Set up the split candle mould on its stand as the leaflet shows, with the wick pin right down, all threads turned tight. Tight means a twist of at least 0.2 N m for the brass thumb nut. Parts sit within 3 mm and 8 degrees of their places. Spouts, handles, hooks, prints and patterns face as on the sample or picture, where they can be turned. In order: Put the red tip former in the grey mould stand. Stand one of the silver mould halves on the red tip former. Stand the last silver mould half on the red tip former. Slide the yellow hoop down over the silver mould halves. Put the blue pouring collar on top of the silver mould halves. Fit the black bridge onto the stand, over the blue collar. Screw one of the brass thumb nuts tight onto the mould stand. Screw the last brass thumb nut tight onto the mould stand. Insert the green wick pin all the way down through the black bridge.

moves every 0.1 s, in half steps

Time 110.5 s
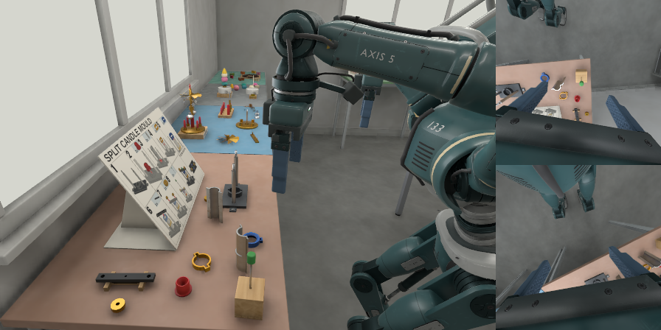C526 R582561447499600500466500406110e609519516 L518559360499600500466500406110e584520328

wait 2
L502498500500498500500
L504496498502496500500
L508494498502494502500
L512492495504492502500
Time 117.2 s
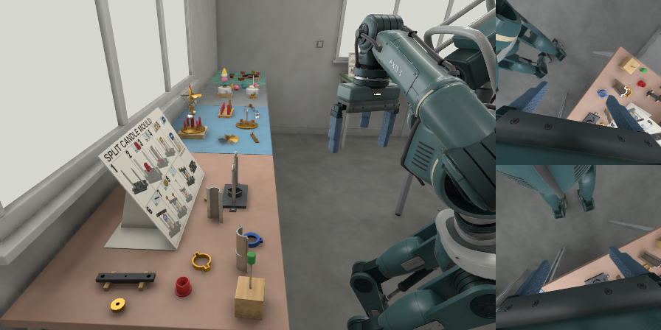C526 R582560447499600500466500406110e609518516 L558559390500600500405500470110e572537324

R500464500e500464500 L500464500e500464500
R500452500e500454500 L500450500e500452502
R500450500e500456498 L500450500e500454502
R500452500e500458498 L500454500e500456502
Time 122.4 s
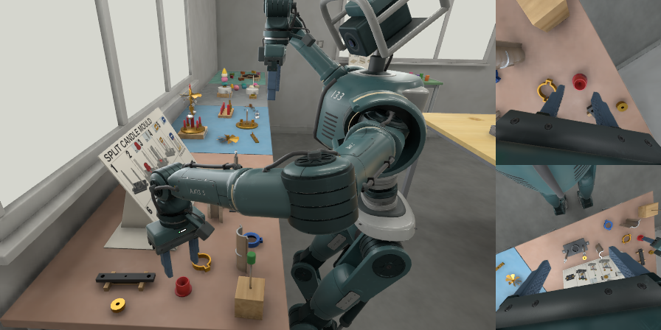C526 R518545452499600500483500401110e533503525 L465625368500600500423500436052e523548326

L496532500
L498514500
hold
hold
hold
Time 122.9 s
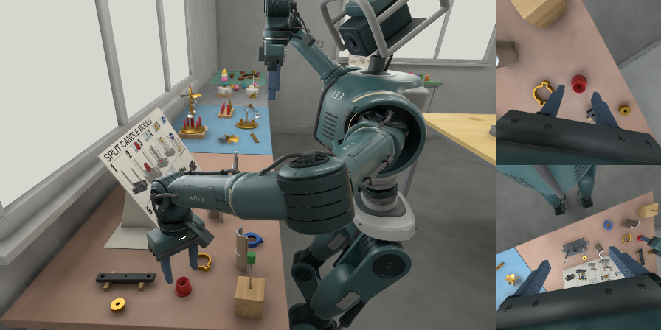C526 R518545452499600500483500401110e533503525 L464628368500600500423500436052e522548327

L500506500
L500516498
L498528498
L498536498
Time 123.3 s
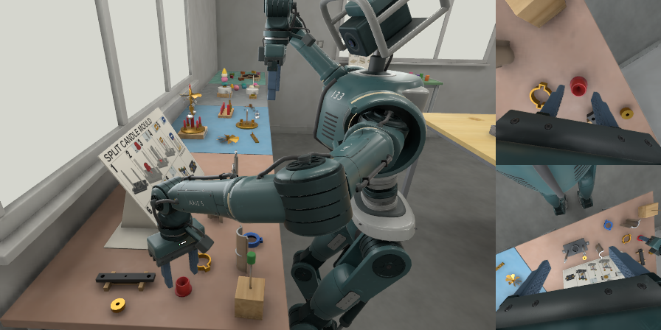C526 R518545452499600500483500401110e533503525 L464632368500600500424500436052e521549327

L500532500
L500522500
L500510500
hold
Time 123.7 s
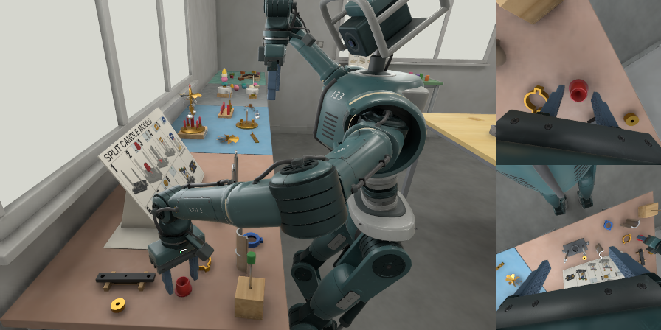C526 R518545452499600500483500401110e533503525 L464636368500600500423500436052e520551328

hold
L500500500500500500470
hold
hold
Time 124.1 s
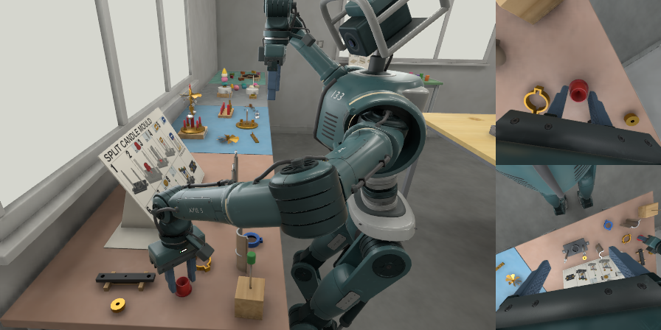C526 R518545452499600500483500401110e533503525 L464636368500600500423500436034e520551328

hold
hold
hold
L500498500
L500490500
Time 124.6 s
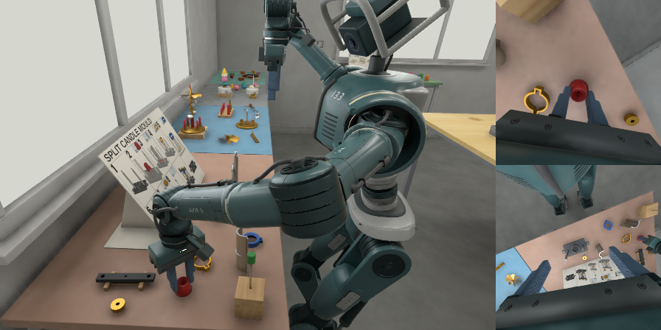C526 R518545452499600500483500401110e533503525 L464636368500600500423500436030e520551328

L500480500
L500466500
L500456500
L500460500
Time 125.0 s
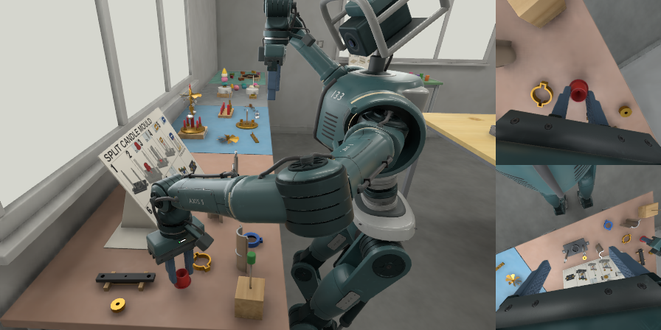C526 R518545452499600500483500401110e533503525 L464628368500600500423500436030e522549327

L500474500500500498500
L500486500
hold
hold
hold
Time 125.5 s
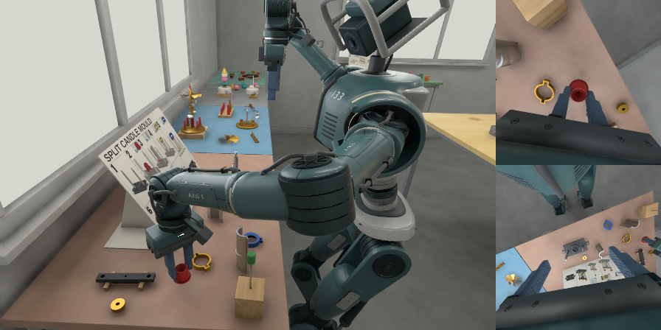C526 R518545452499600500483500401110e533503525 L464626368500600500424500436030e522549326

L500490502
L500476508
L500458530e492484506
L501448554e483474515
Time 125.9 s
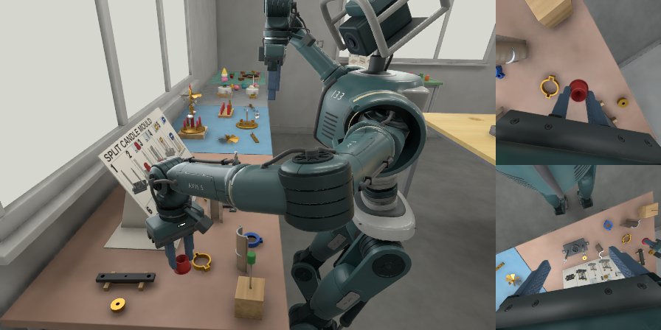C526 R518544452499600500483500401110e533502525 L464620372500600500424500435030e522547327

L505440582e468472528
L508438604e458470539
L513438615500502500500e451468549
L517440619e449462559
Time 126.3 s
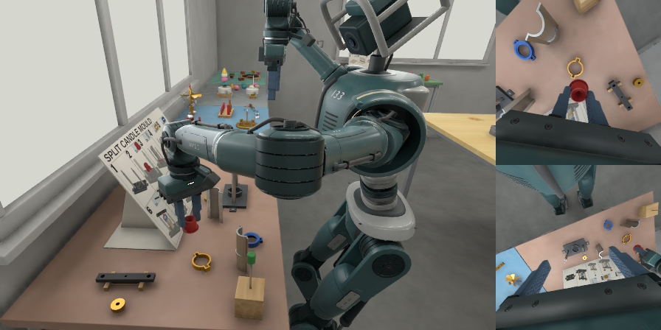C526 R518545452499600500483500401110e533502525 L466607393500600500423500436030e514541334

L517440619
L521444619
L523444619500502500500
L525446619e459460585
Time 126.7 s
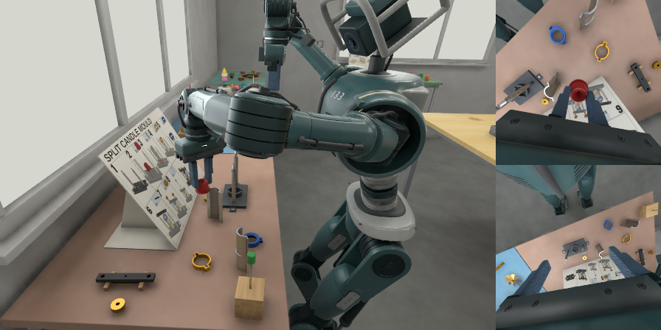C526 R518545452500600500483500401110e533503525 L471595418500600499423500437030e504533349

L527450621e465458590
L531454622e470464596
L535462622500502500500e474472600
L537474622e478478603
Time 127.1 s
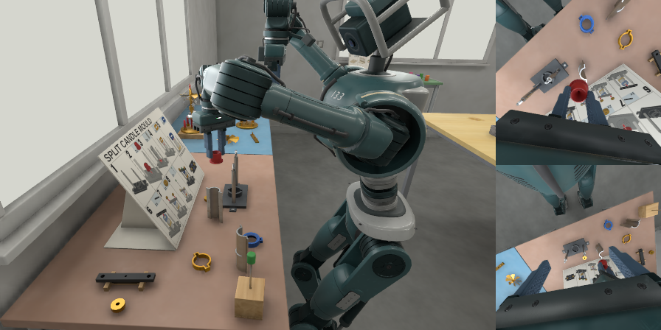C526 R518545452500600500483500401110e533503525 L478586444500600499422500437030e498526369

L541502622e482490605
L541532616e484506603
L536570592e485528587
L528600568502502500500e484546571
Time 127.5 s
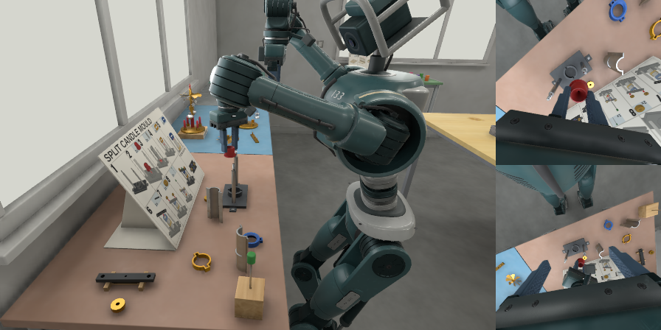C526 R518545453499600500483500401110e533502525 L487595465501600499422500438030e494526390

L518618541e485556549
L509620523e486562535
L505606510e489556523
L502586504e493546516
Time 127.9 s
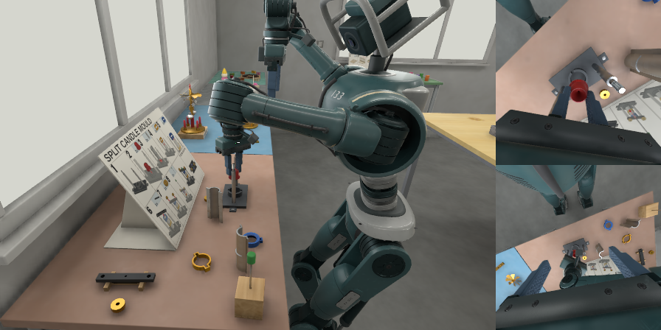C526 R518545452499600500483500401110e533502525 L489618470501600499421500438030e492538399

L500556500e496528508
L500536500
L500516500
hold
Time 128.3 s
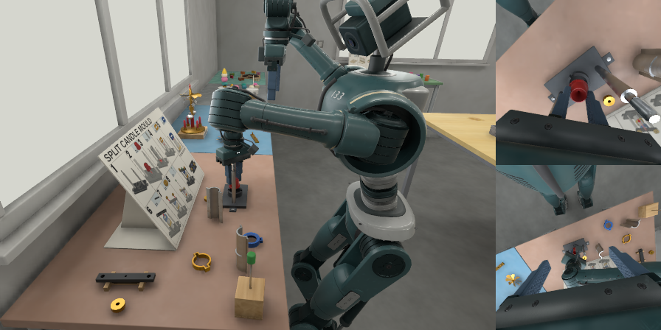C526 R518545452499600500483500401110e533502525 L489625470501600500421500438030e491543401

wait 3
L502504498
L502508498500500502500
L502510498
L502510498
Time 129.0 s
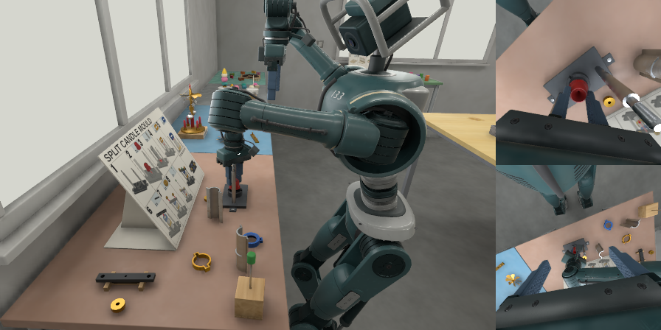C526 R518545452499600500483500401110e533502525 L489626470500600500421500438030e491543400

L502510498
L500508500
hold
L500500500502500500500
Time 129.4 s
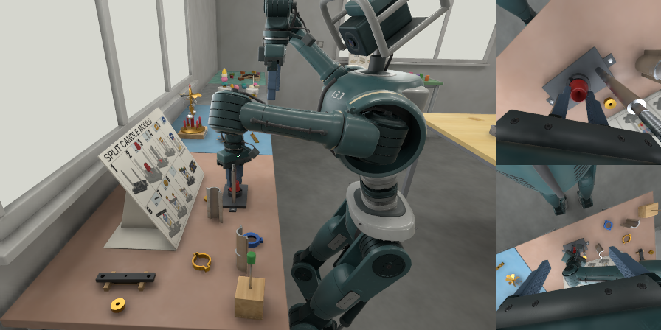C526 R518545452499600500483500401110e533502525 L489628470500600500421500438030e491544401

hold
hold
L502502502
L502504502
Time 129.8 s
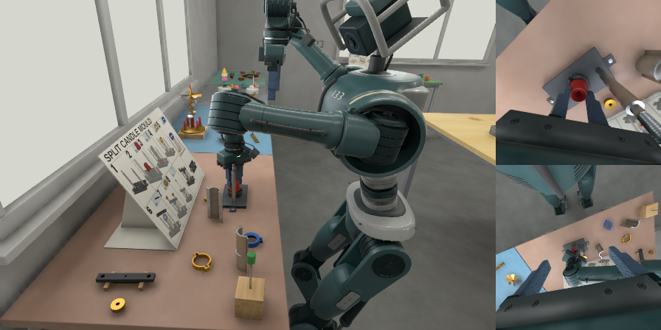C526 R518545452499600500483500401110e533502525 L489628470500600501421500438030e491544400

L500506502
L500508500
L500510500
L500512500
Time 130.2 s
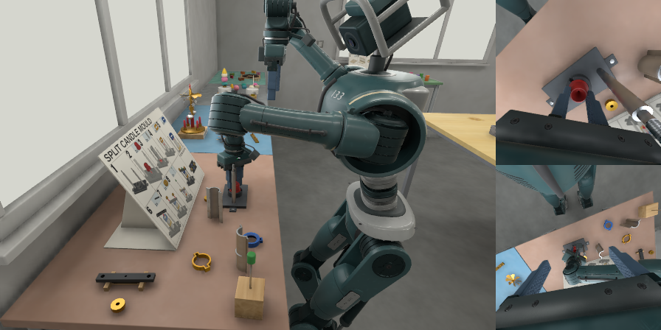C526 R518545452499600500483500401110e533502525 L489630470500600501421500438030e491545400

L500512500
L500514500
L500514500
L500514500
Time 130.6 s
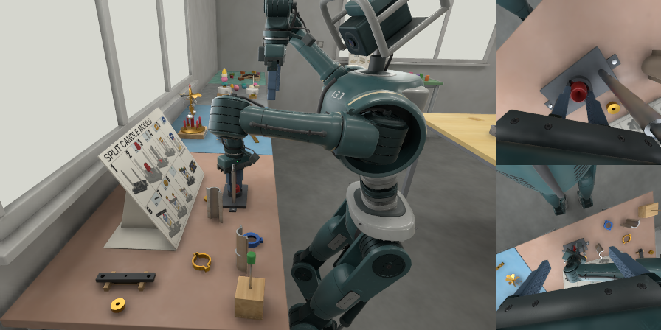C526 R518545452499600500483500401110e533502525 L489632470500600501421500438030e491547401

hold
hold
hold
L500504500500500500512
hold
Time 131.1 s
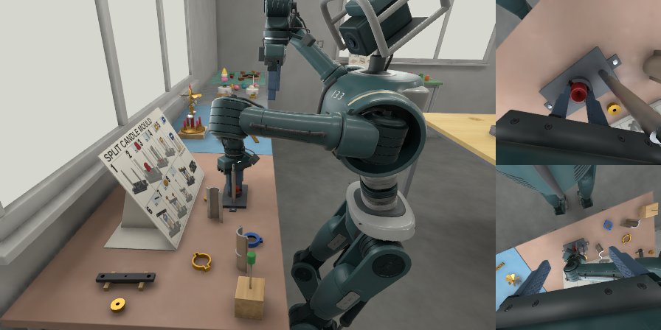C526 R518545452499600500483500401110e533502525 L489633470500600501421500438031e491548401

hold
hold
R498500508 L504498502
R495500516 L506488502500500500500
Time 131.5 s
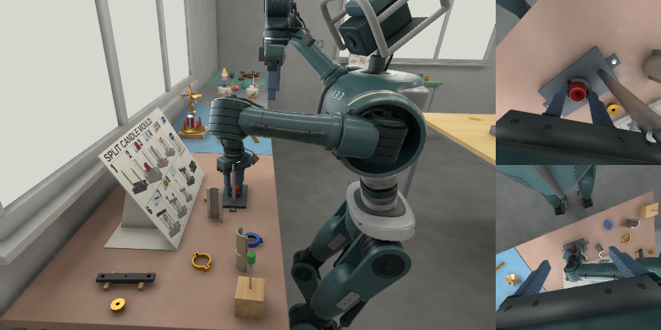C526 R518545453499600500483500401110e533503525 L489633470500600501421500438042e491548401

R490500537 L500468500
R484500559 L496446498500496500500e504462492
R481500587 L483434489500488500500
R483500611e531528588 L468432472498480500500
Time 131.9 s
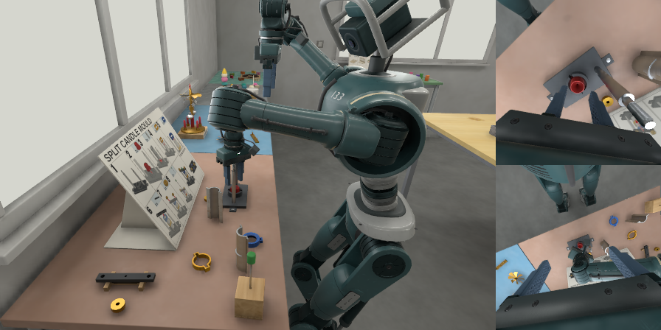C526 R515545464500600500483499401110e535506535 L488623469499600501424500435042e491541399

R489500625e544530598 L453440447498472500481
R498500628e552536595 L445450421500462500500
R503500620e555538583 L454456405500460498500
R508500602e560522563 L470456402500466498500
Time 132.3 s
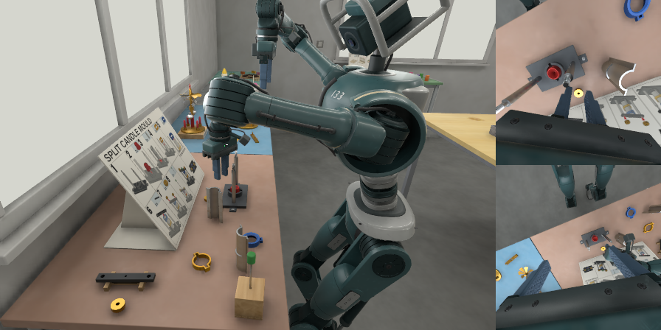C526 R514545490499600499483499401110e546514554 L478612454500600500442500419023e492534384

R511500576e555508545 L487458415498476500500
R511498549e536506528 L500468432
R506498528502500498500e517506513 L503486454500496500500
L502506474
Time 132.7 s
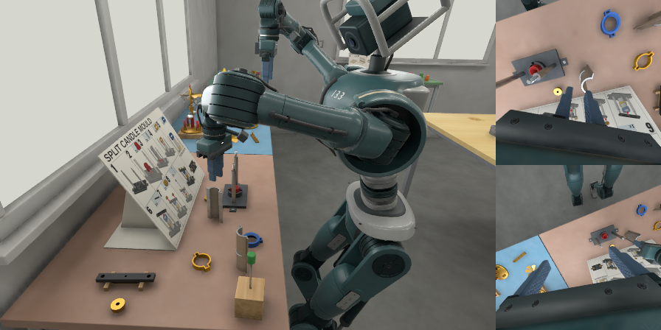C526 R517545502500600499483499401110e554516561 L477606440500600500451500413023e496530370

R500500502 L501514488
hold
hold
hold
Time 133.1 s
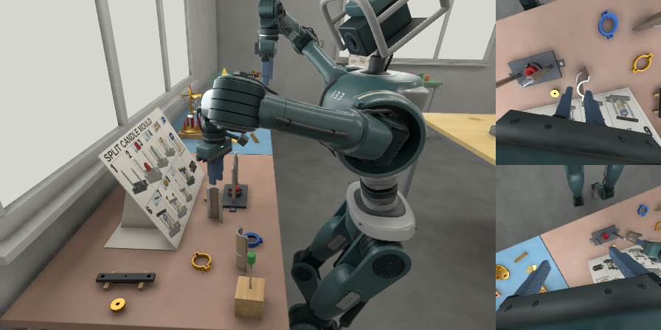C526 R517545502500600500483500401110e554516561 L477607438500600500451500413023e496531369

hold
L500510500
L502524500
L502538500
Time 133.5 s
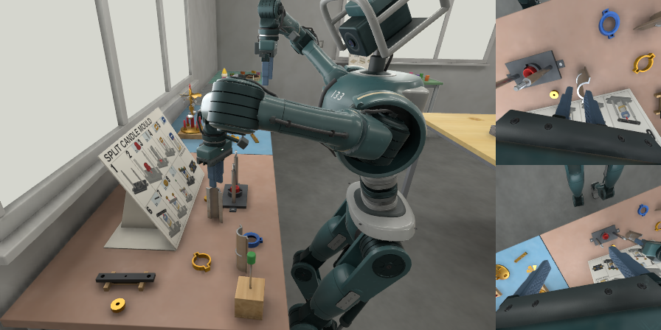C526 R517545502500600500483500401110e554516561 L477610438500600500451500413023e495532369

L500544500
L500540500
L500530500
L500514500
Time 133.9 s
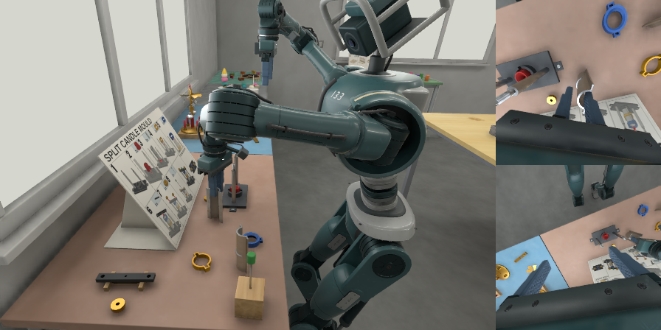C526 R517545502500600500483500401110e554516561 L477618438500600500451500413023e494537370

L500504500
hold
L500500500498500498478
hold
L500500500500500500500
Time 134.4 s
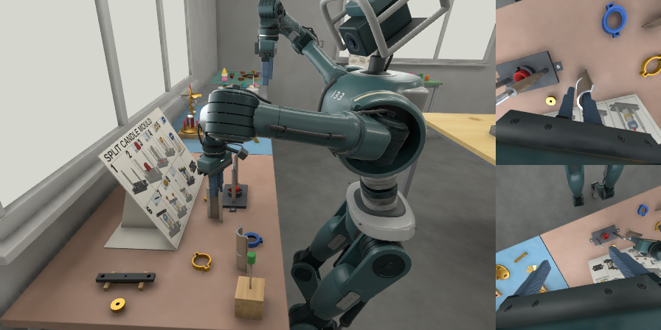C526 R517545502500600500483500401110e554516561 L477618438501600499451499413012e494537370

hold
hold
hold
L500496500
L500486500
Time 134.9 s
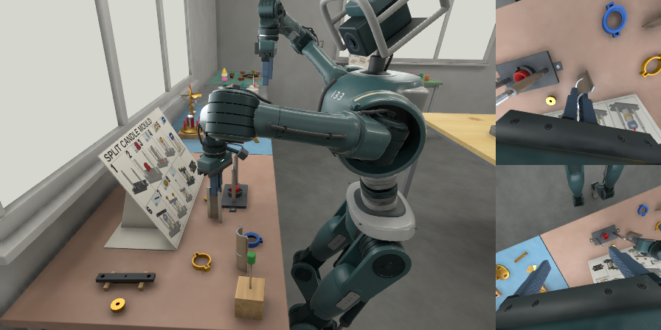C526 R517545502500600500483500401110e554516561 L477618438500600499451500413006e494537370

L500472500
L500458500
L500456500
L500464500e506478500
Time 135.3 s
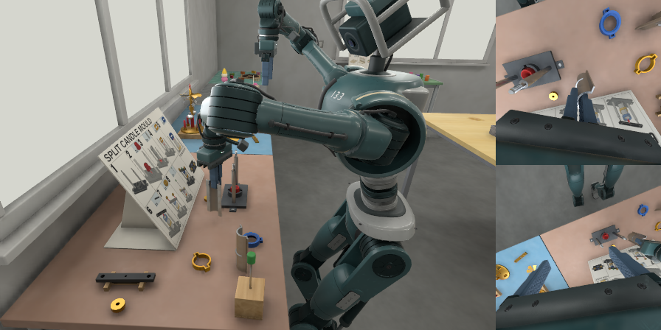C526 R517545502500600500483500401110e554516561 L477611438500600500451500413006e495534369

L500480500
L500492500
hold
hold
L496492504
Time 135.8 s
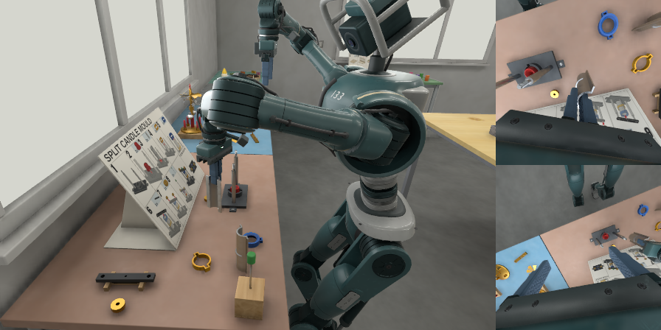C526 R517545502500600500483500401110e554516561 L477608438500600500451500413006e496532369

L495486512500496500500
L488486533500484500500
L485492555500470500500
L489496577500454500500
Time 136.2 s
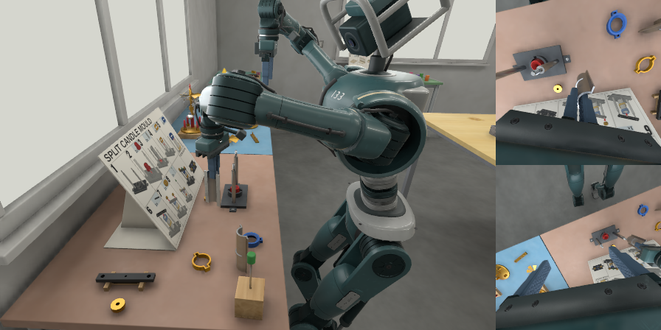C526 R517545502500600500483500401110e554516561 L475606444501600500461500408006e494531375

L497498588500440500500e491494583
R500500500 L518492595502436502500e497486586
L536484596502444502500e503484586
L551478585502466502500e508482572
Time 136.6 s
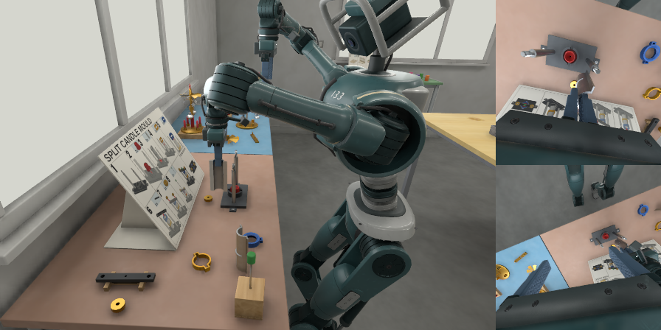C526 R516545502500600500483500401110e554515561 L478604464500600500502500400006e493529393

L558480567500486500500e509484558
L553496545e506494538
L540512526e503502524
L521522511e501506512
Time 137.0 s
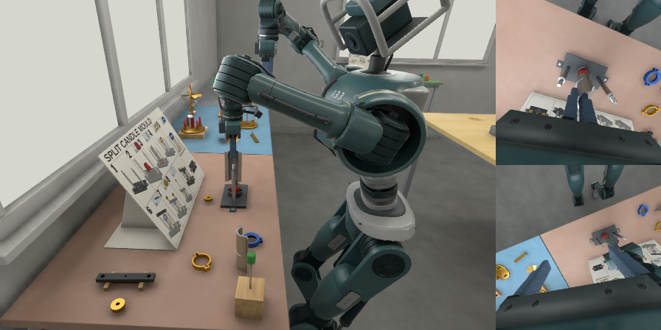C526 R517545502500600500483500401110e554516561 L489603474500600500508500400006e495528402

L506520504
L502514500
hold
hold
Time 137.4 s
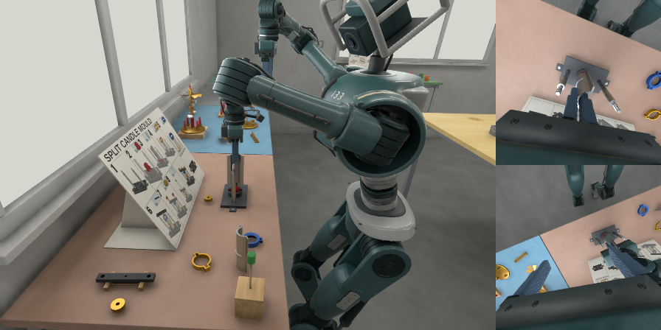C526 R516545502500600500483500401110e554516561 L490606474500600500508500400006e495529403

hold
L498504498
L498512496
L498516496
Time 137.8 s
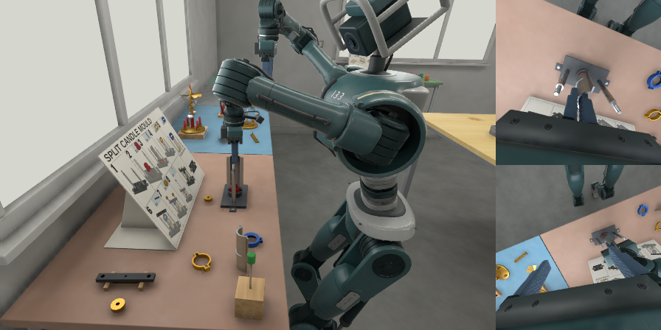C526 R517545502500600500483500401110e554516561 L490607474500600500508500400006e495529402

L500514498
L500510500
L500508500
hold
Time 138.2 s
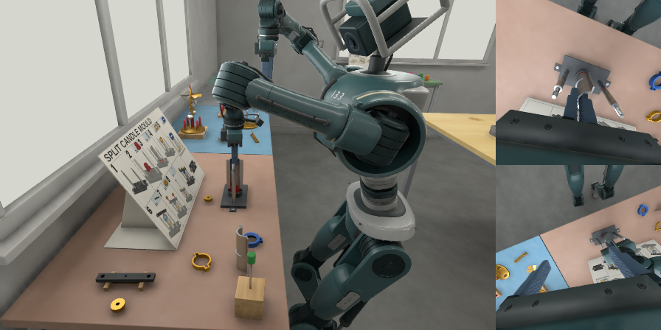C526 R517545502500600500483500401110e554516561 L489610474500600500508500400006e494531403

L500502500
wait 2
L502500500
L502502500
L502504500
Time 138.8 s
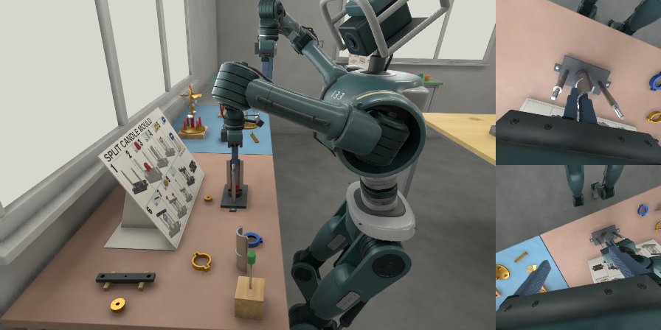C526 R517545502500600500483500401110e554516561 L490610474500600500508500400006e494531403

L500508500
L500512500
L500514500
L500514500
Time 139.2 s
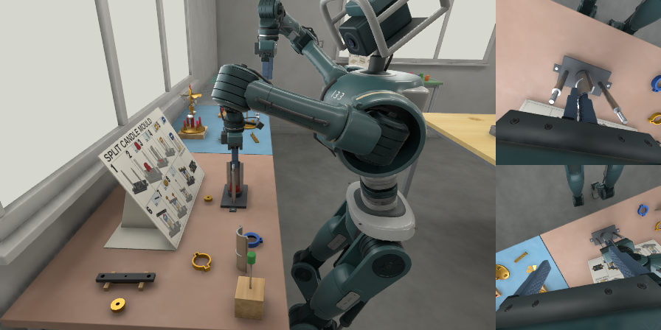C526 R516545502500600500483500401110e554516561 L490612474500600500508500400006e494532403

L500514500
hold
hold
hold
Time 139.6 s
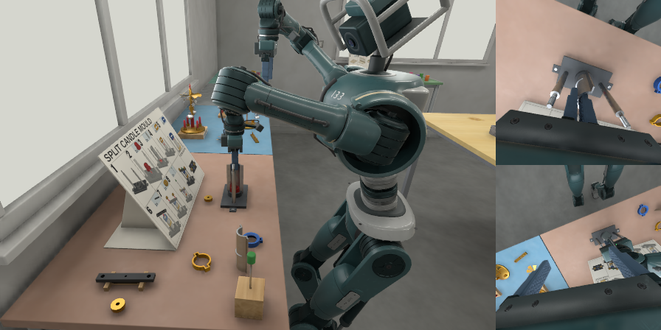C526 R517545502500600500483500401110e554516561 L490614474500600500508500400006e494533403

L500500500502500500512
hold
hold
hold
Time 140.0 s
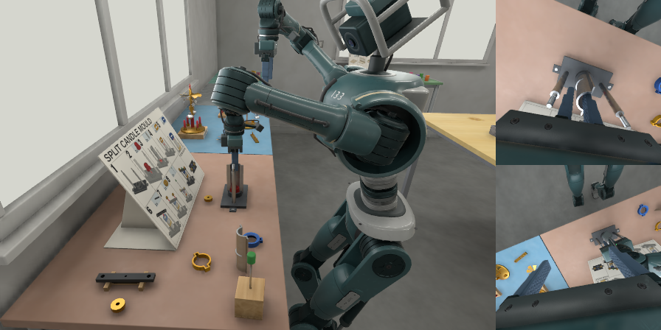C526 R517545502500600500483500401110e554516561 L490614474500600501508501400018e494533403

L500500500500508500500
L500500500500522500500
L500496500500526500500
L500486500
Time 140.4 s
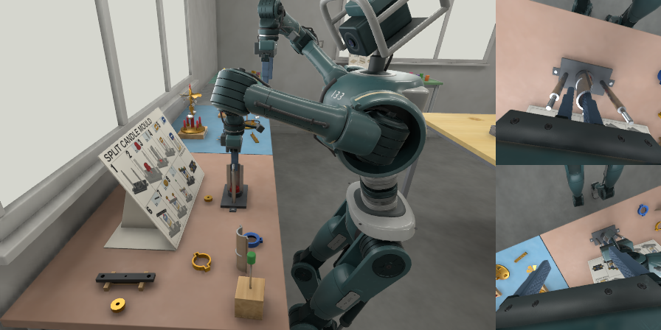C526 R516545502500600500483500401110e554516561 L490614474501600501495501400018e493534402

L500468500e506478498
L500448498
L501436486500504500500
L502434468500510500500
